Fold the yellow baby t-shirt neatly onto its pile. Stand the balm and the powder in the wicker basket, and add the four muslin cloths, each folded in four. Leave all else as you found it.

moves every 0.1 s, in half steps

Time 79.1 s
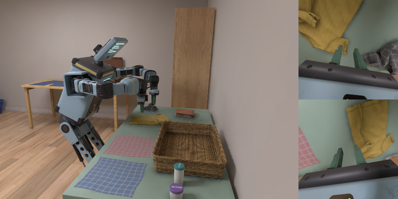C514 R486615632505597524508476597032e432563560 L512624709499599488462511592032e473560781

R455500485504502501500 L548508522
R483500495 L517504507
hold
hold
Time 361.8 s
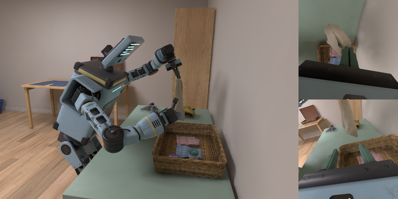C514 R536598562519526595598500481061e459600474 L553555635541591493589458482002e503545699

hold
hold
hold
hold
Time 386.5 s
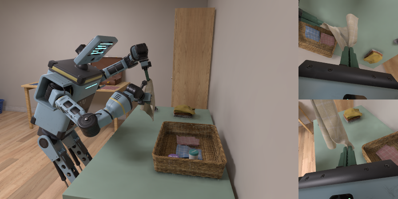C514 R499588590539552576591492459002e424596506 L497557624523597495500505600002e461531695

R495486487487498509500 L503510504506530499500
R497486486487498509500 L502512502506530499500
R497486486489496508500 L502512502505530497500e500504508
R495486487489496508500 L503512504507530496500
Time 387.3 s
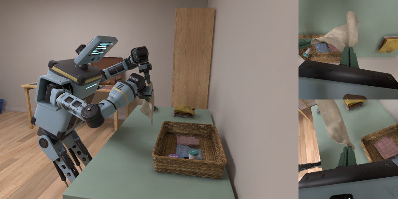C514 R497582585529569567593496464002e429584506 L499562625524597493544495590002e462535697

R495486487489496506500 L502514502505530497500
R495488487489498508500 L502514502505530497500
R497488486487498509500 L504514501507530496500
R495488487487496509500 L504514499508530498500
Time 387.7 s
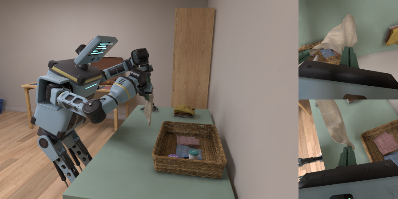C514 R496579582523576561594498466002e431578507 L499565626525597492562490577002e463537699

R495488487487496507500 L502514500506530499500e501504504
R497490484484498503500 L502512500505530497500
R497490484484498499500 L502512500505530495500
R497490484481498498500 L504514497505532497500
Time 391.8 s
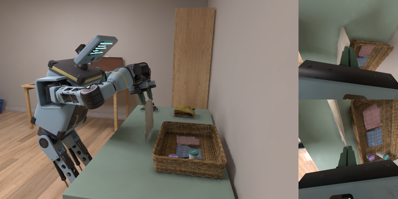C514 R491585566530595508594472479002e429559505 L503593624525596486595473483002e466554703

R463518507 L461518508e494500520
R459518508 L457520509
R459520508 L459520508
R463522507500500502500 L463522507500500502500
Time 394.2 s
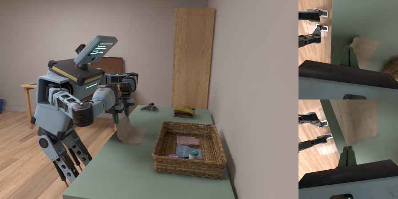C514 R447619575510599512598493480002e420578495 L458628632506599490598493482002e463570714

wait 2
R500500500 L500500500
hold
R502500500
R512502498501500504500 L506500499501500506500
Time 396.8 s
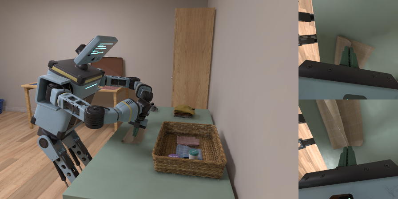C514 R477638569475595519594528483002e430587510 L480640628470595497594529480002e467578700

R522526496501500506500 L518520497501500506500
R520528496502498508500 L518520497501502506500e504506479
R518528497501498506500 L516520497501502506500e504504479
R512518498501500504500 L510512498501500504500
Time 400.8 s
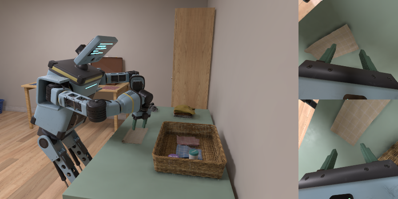C514 R483624566481597514577506563068e433578510 L480624628504599490578503563068e465565709

R500500500502500500500
hold
R501502504500498500500 L497500496500498500500
R504506520500486500500 L478506484500486498500
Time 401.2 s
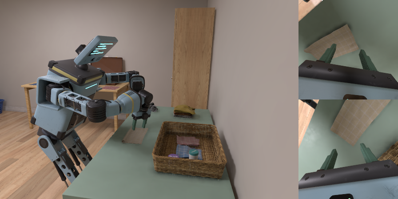C514 R483624567482597514577505564068e433578510 L480624628504599491578503563068e465565708

R507512537502474500500 L461514469499474496500
R511514545504468501500 L456520462499468494500
R510516543504468501500 L458520461499468494500
R509518543502468500500 L462520463497468495500e511504455
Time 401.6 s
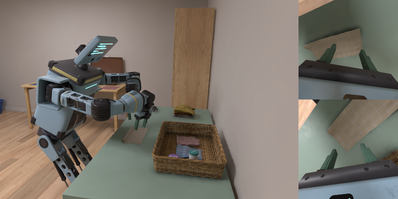C514 R485627575478597512562504579068e437579519 L471628620510599492562501578068e468567701

R506520542502468500500 L466520464497468495500
R508520541504468501500 L475520464499466494500
R508522539504468501500 L479524465499468496500
R508524539504474499500 L485524464498474498500
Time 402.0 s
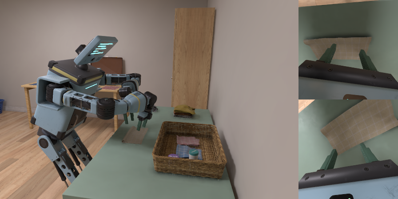C514 R486631584475596509541502591068e441581529 L466632613516599493542499591068e470569691

R508524539502478500500 L487524466498478498500
R505526538502482500500 L489524467500480498500
R503528538502482500500 L490526469500482498500
R505530536502482500500 L492528469500482500500
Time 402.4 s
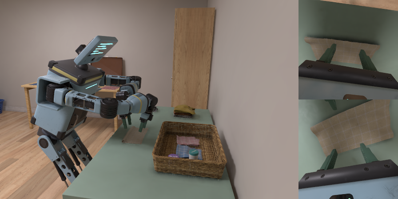C514 R488637592474596507527501596068e443583538 L463638606518598495527500596068e470573682

R503528534502482502500 L495524473500484500500
R502518520 L497516484500490498500
hold
R500500500500500498500
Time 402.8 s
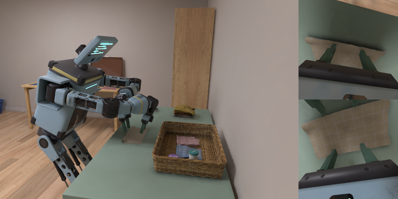C514 R488641597473596505519500598068e444584544 L462641602519598497519499598068e470576677

hold
hold
hold
hold
R498510500 L502510498
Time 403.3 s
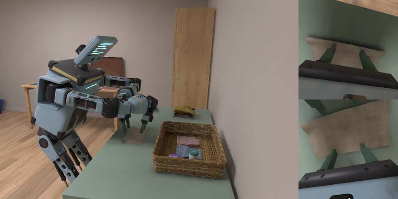C514 R488641597473596505519500598068e444584543 L462641602519598497519500598068e470576677

R496520503 L504522497e500506498
R496522503500500502500 L504526497498500502500e498508498
R498518502 L504520497
R498516502 L502518500
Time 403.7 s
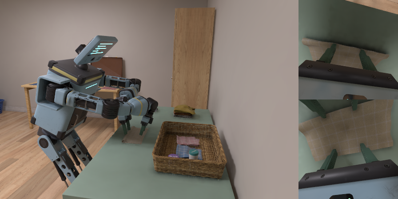C514 R487645597473596505519500598068e443586544 L463646601518598496519500598068e470577677

R498516500 L502516498
R498512500 L502512498
R498510500 L500510500
L500506500
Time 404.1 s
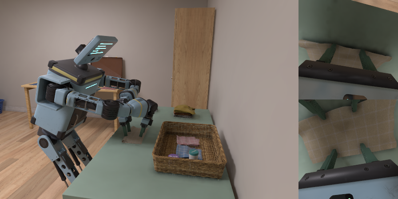C514 R487648597473596505519500598068e443587545 L464649601518598496519500598068e470579677

hold
hold
hold
R500504500 L500502500
R498506500 L500506500
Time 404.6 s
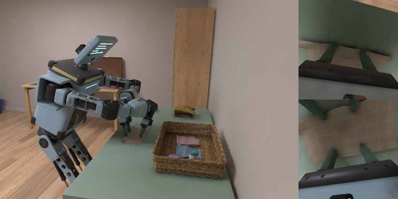C514 R487648598473596505519500598068e443588545 L464649601518598496519500598068e470580677

R498508500 L502508500
R498508500 L502508500
R498508500
R498510500
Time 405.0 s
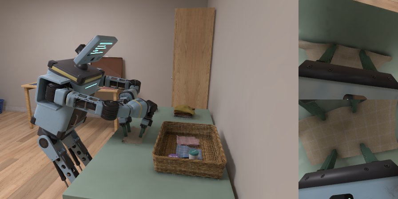C514 R487649598473596506519499598068e443588544 L464649601518598497519500598069e469580676

L502506500498500500497
R498508500500500500492 L502506500498500500490
hold
R500506498 L500506500498500500503
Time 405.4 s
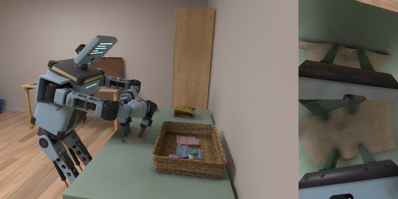C514 R486649598473596506519499598060e443588544 L464649601518598497519499598059e470580676

hold
R500508498498500502494 L502506500498500500493
L502506500498500500490
hold
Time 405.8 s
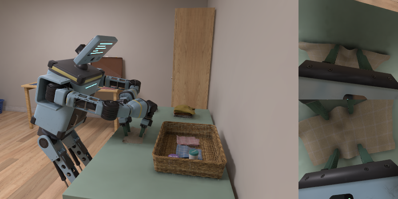C514 R486649598473596506519500598054e443588545 L464649601519598497519499598052e469580676

L502508500498500500504
R500506498500500500494 L502508500498500500497
hold
R500508500 L500506500
hold
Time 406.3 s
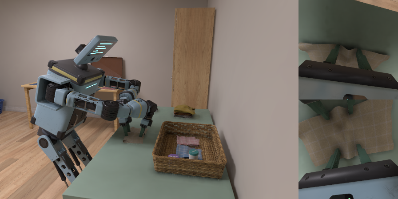C514 R486649598473596506519499598048e443588544 L464649601519598497519499598049e470580676

R500508498498500500493 L500506500498500500491
L500508500498498500490
L502508500498498500503
R500506498
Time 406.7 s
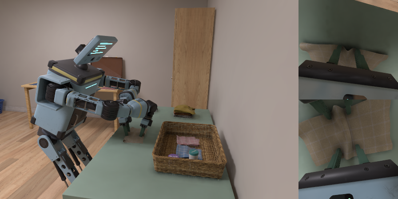C514 R486649598473596506519500598042e443588544 L464649601519598497519500598042e469580676

R500508498500502500494 L500506498498500502494
L500508500498500502490
hold
L502506500498500500503
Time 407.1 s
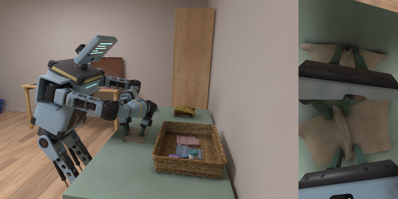C514 R486649598473596506519499598036e443588544 L464649601518598497519500598034e469580676

R500508498498500500493 L502506500500500500496
hold
hold
R502508498500500502500 L502508500498500500500
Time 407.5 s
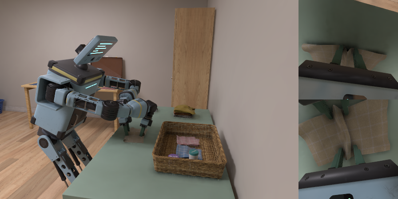C514 R486649598473596505519500598029e443588544 L464649601519598497519499598030e469580676

R502508498500500502494 L502508500498500500493
hold
L500506500
hold
R500508498500500500493 L502508498498500500494
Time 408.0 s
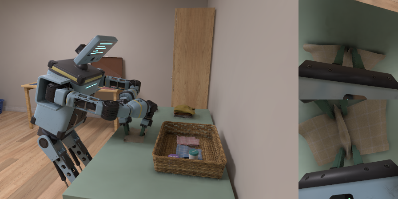C514 R486649598473596506519499598023e443588544 L464649601519598497519500598023e469580676

hold
R500508498498500500493 L500506500498500500493
hold
hold
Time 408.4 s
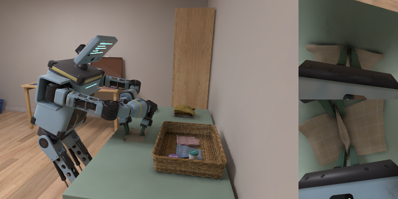C514 R486649598473596505519500598011e443588545 L464649601519598496519500598011e469580677

L500508500
R500508498500500500497 L500508500500500502497
R500508498500500500497
L500506498500500500495
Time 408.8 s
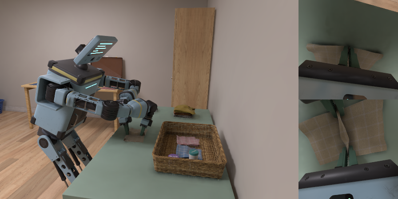C514 R486649598473596506519500598007e443588544 L464649601518598497519500598006e469580677

hold
L502506500
R500506500
L502508500
R500508500
hold
L502506500
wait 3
L502508500
hold
hold
L502506500
hold
hold
R500506500
L502508502
R500508500
hold
L502506500
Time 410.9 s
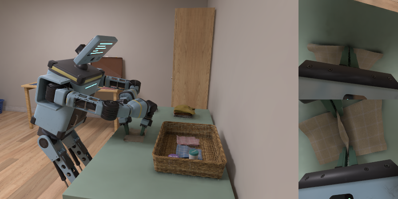C514 R486649598473596505519500598006e443588544 L464649601519598496519500598003e469580676

hold
hold
L502508500
hold
hold
L502506500
hold
hold
R500506500
hold
R500508500 L502508502
hold
L502506500
hold
hold
L502508500
hold
hold
L502506500
hold
hold
R500506500
hold
R500508500 L502508500
hold
hold
L502506500
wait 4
L502508502
R500506500
hold
hold
L502506500
R502504500 L500504500
hold
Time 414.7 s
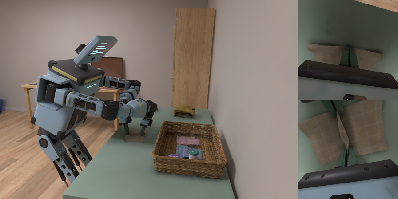C514 R486649598473596505519500598006e443588544 L464649601519598496519500598003e469580676

R502502500 L500502502
R502500500500500500495
L500500500
L500498500
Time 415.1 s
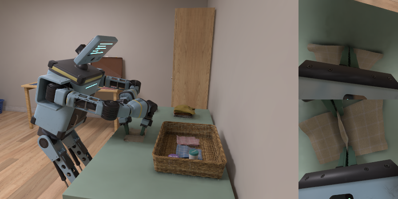C514 R487649598473596505519500598003e443588544 L464649601519598496519500598003e469580677

R502498500
hold
hold
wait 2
R500494500 L500494500
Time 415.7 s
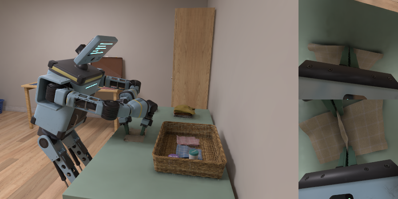C514 R487648598473596505519500598003e443588544 L464649601519598496519500598003e469580677

R500486500500498500500 L500486500500498500500
R500480500 L500478500500496500500
R500476500500498500500 L498476500
R500470500500496500500 L498472500500498500500
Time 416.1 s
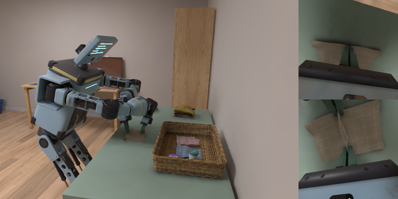C514 R487644598473596505518500598003e443586544 L464645601519598497517500599003e470578677

R500466500 L500468500500496500500
R500460500 L500460502500498500500
R502452500500502500500 L500452502500502500500
R502442500500504500500 L500442502500504500500e503462504
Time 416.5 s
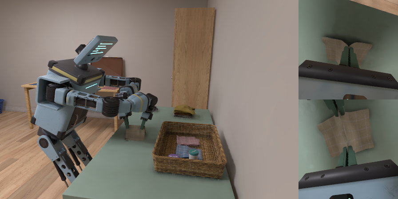C514 R487636598473596505517500599003e444582543 L464636601519598496517501599003e470574677

R500436498 L500436502e503458504
R500438498500504500500 L500438502500502502500e503464504
R500446498500506500500 L500446502500506502500e501470504
R499456496500514498500 L503456504502516498500
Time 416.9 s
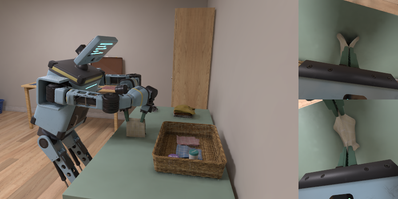C514 R487623597473596506520500598003e445576541 L464624602518598496519500598003e471566679

R501460496499524496500 L505462503501526496500
R498472492499530496500 L505472505501530496500
R500472490501532496500 L509472506499530496500
R500474488501532496500 L512474510499530496500
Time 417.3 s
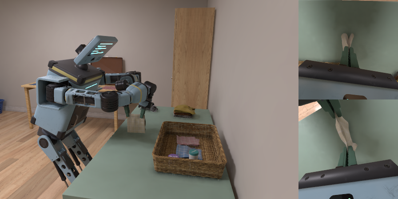C514 R487616596478597511539499592003e444573536 L465616603520598492539499592003e471562682

R499476484502532498500 L513476512501530496500
R498476482502530498500 L514476511501532496500
R499478484501530496500 L514478509501532496500
R497480484501532496500 L516478509501530496500
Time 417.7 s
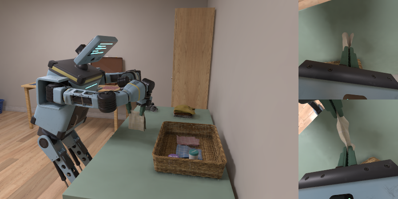C514 R487610592483597516559497580003e442571529 L468611605521597488559497580003e470560687

R499480484499532496500 L516480509501530496500
R499478486499530496500 L516480509499530496500e495486525
R500478488501530496500 L516478507499532496500
R500478488503532495500 L517478505501532496500
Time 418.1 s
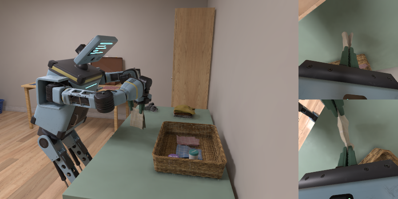C514 R486605589491598520576494564003e440570523 L471606607520597483576495565003e469557692

R500480490503532495500 L516480501503532495500
R500480492503532495500 L516478501505532493500
R498480492503534495500 L517478503505532493500
R498478492505534495500 L521480502503534495500
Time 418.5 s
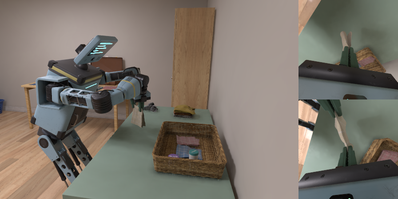C514 R486601587499597523589490544003e438568518 L475602607520596481589490544003e469556694

R496478493505532495500 L523480502503534495500
R496480493503532495500 L520480500505532493500
R496482493503534493500 L522480500505532493500
R497482495505534493500 L524480499503532493500
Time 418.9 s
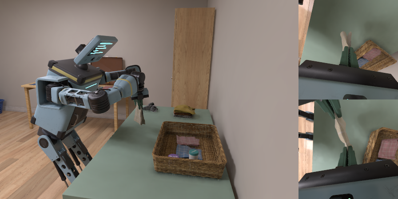C514 R486597585509596525597485520003e435567513 L480597608519596480597485521003e468555695

R495482495505532495500 L524480499503532495500
R495480495503532495500 L524480497505534495500
R495482495503532495500 L526482497505534493500
R495482495505532495500 L528484497503532493500e499490496
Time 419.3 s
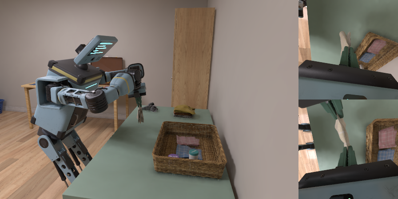C514 R484593584519595525598481496003e433565510 L485593607517596478598481496003e468554695

R495484495505530495500 L526484495503530495500
R497490496501520496500 L516490497503520495500
R500496498
L500500502500500500500
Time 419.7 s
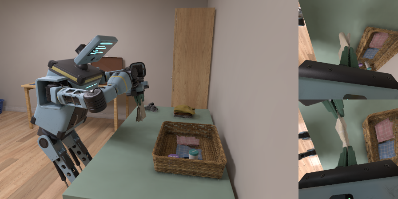C514 R484590583525594523596479481003e432564508 L488591607517596477596479481003e468553694

hold
L500500500
hold
hold
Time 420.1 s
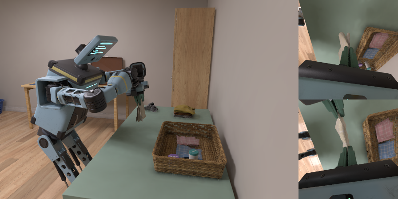C514 R484590584525594523596479481003e432564508 L488591607516596477596479482003e468553694

hold
hold
hold
hold
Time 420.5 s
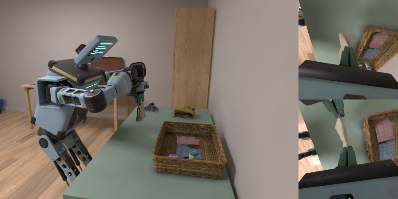C514 R484590584525594523596479481003e432564508 L488591607516596477596479482003e468553694

hold
hold
hold
hold
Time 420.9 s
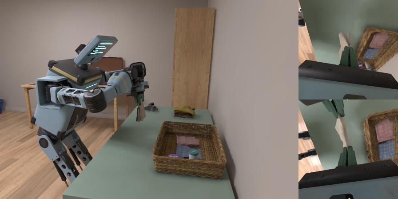C514 R484590584525594523596479481003e432564508 L488591607516596477596479482003e468553694

B503498500
B509492500
B517486499
B524480499
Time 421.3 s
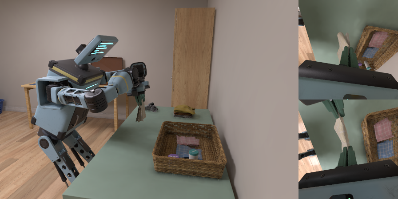C514 R486590581526594523596478481003e435564505 L491591604517596477596479482003e471553690

B530474499
B535470499
B539467499
B541465499
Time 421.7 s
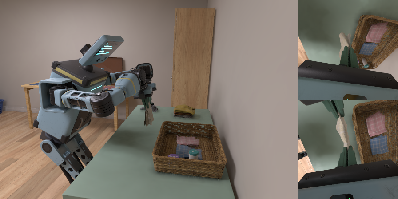C514 R498590565525594523596479481003e446564489 L503591588516596477596479481003e483553675

B542465499
B541466499
B540467499
B536469499
